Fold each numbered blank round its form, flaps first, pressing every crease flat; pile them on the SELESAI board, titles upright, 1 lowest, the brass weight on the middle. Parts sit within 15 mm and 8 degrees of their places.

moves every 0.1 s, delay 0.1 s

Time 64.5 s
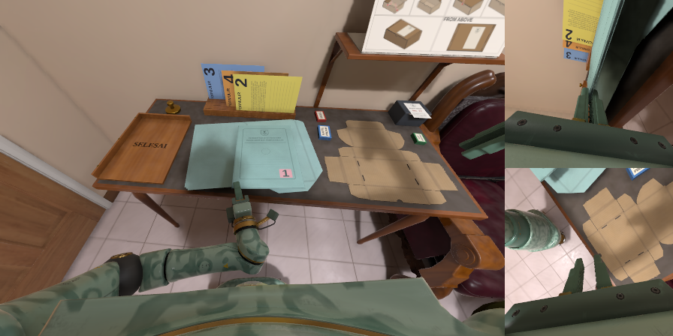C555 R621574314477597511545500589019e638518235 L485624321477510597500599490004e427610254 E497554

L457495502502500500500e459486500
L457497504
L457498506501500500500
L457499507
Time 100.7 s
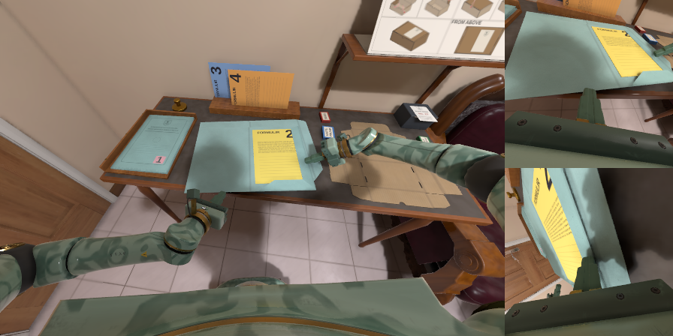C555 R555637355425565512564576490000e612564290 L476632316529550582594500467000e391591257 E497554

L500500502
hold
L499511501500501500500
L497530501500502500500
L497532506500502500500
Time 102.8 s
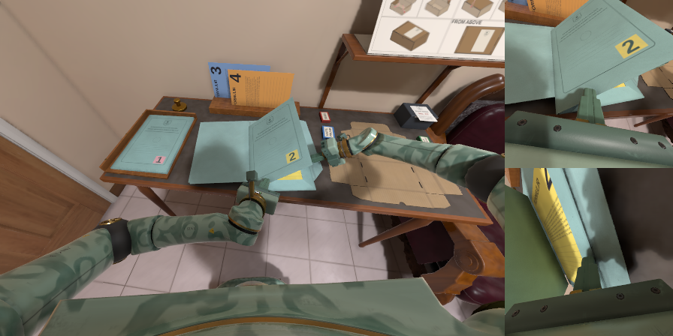C555 R554637355425565512564576490000e612564289 L514625324530549581594500465000e425600272 E497554

R501496499e504488502 L487506527493503500500
R509486494 L473496539490504500500
R523480486 L470493540490504500500
R533479481 L472499539493502500500
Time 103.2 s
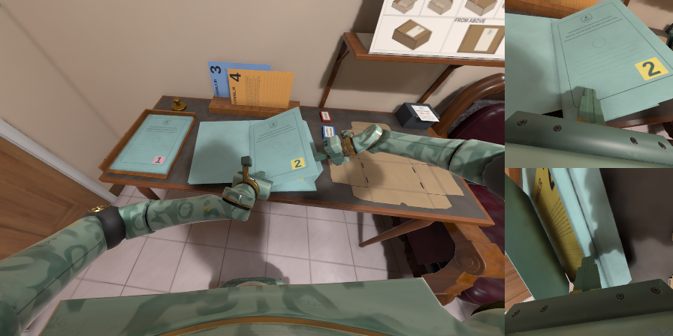C555 R557633352426566512566575490000e615559287 L508627335533558574592496462000e421595276 E497554

R532478483 L475510541496501500500
R529476486 L482517533
R529475487 L492519516500500500500
R523476488502496498500 L500518504
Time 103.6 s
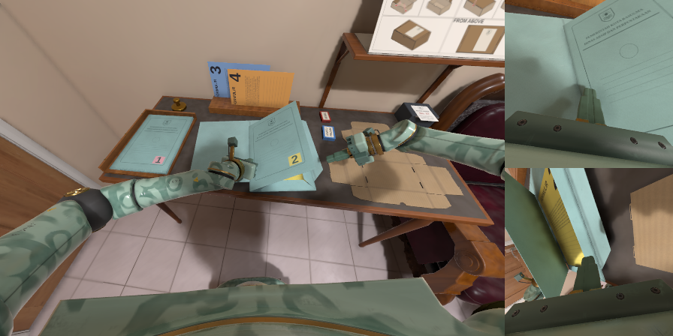C555 R571623346427567512566574489000e625552278 L498631351534562571592494461000e414586282 E497554

R514479490505490495500 L502516499
R507481493507487492510 L500516499
R504481495508486491507 L499516499
R505481495508486491508 L498517498
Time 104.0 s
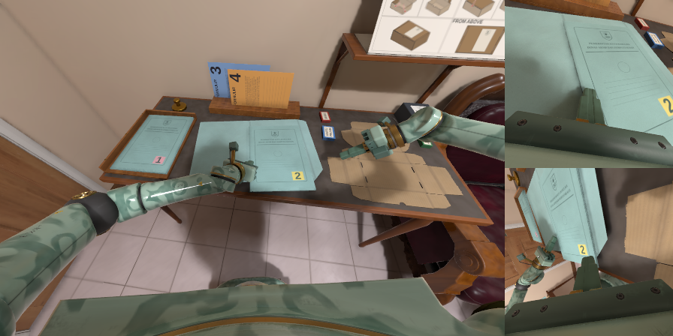C555 R577613342431572508573568506010e629546273 L499636352535560572592494460000e416588282 E497554

R506482496507486491500 L498517498
R506482497507486491503
R505481497508487492500
R505481496508487492500
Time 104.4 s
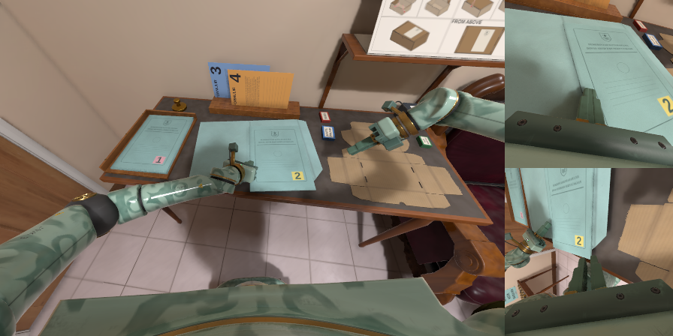C555 R580605340441580504577556530008e631541272 L499636352535559573592494460000e416589282 E497554

R506481496507486491500
R506481497507486491503
R506481498508486491500
R506481497508486492500
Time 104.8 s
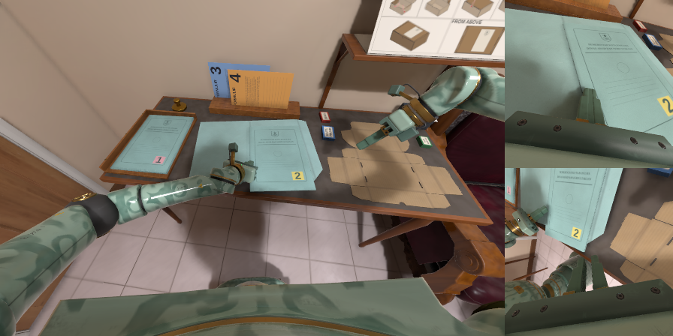C555 R583596338451587503575541552011e632537269 L499636352536558573592494460000e416589282 E497554

R506481497507487492500
R506481498507487491504
R505481498507486491500
R505480498508486491500
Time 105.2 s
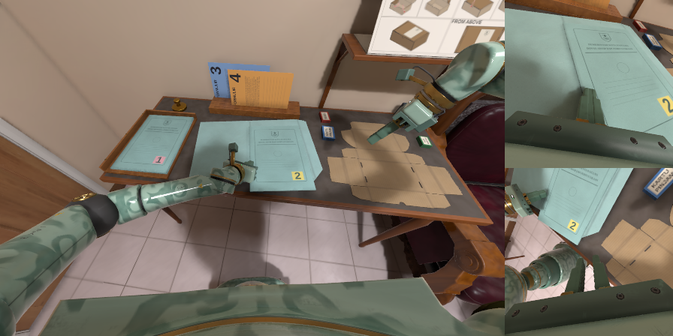C555 R585587336462592505566523571015e633534267 L499636352536558573592494460000e416589282 E497554

R506480498508486491500
R506481498507487491504
R506481498507487492500
R504485499506489494500
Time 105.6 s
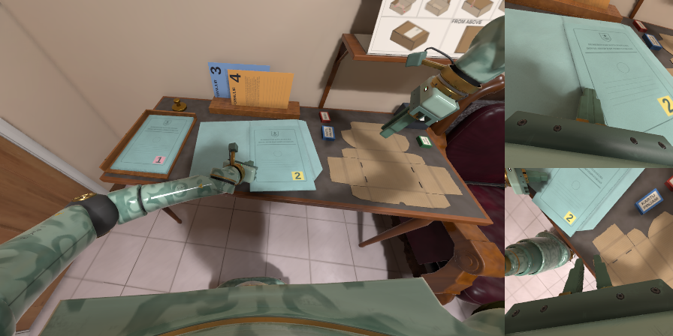C555 R588578335473596510552506585019e634531265 L499636352536558573592494460000e416589282 E497554

hold
R500499502500499499500
R500501502
hold
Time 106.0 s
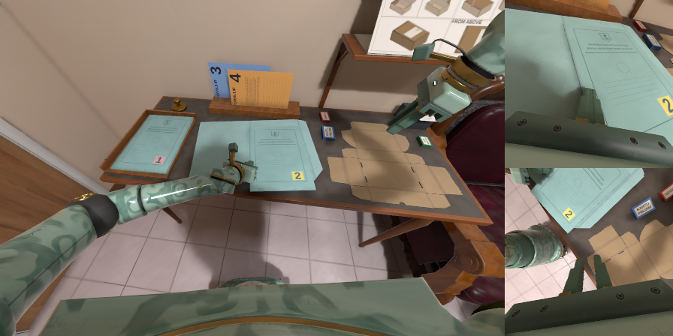C555 R589575334477597512545500589019e634530264 L499636352536558573592494460000e416589282 E497554

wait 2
R500502503
Re499496500 Le503502500
hold
R499500502
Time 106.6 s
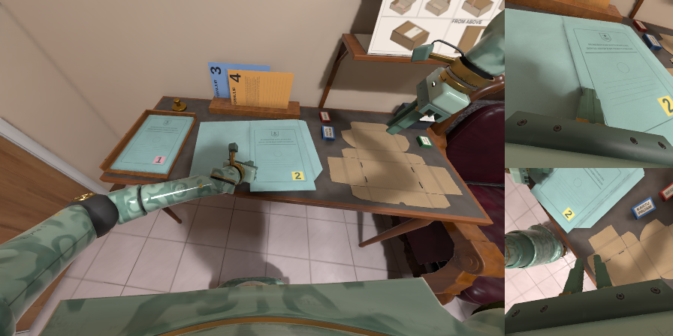C555 R589575334477597512546500589019e634529264 L499636352535558573592494460000e416589282 E497554

hold
L498514498
L498499498
L499484497497500504510
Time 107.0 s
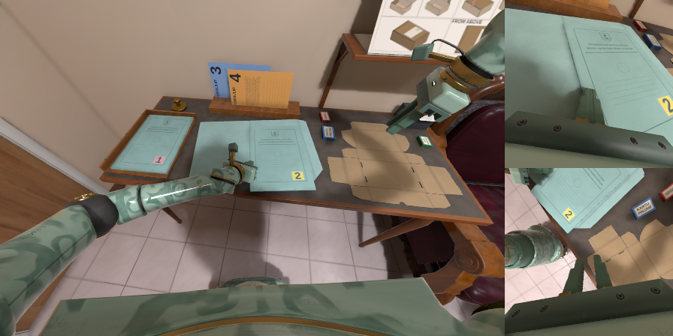C555 R589575334477597512546500589019e634529264 L499636352535559573592494460000e416589282 E497554

L501480492503500513500
L501489482508500522511
L501495478510501527500
L501497478511501528510
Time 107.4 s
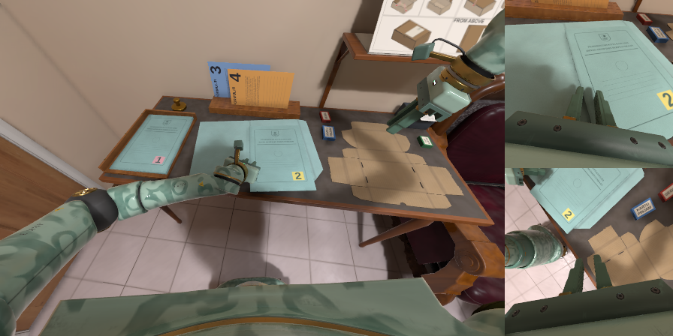C555 R589575334477597512546500589019e634529263 L499630347524562575591513460021e418587283 E497554

L501497478511501528500
L501496477511500528510
L502495477511500528500
L502495477511500528511
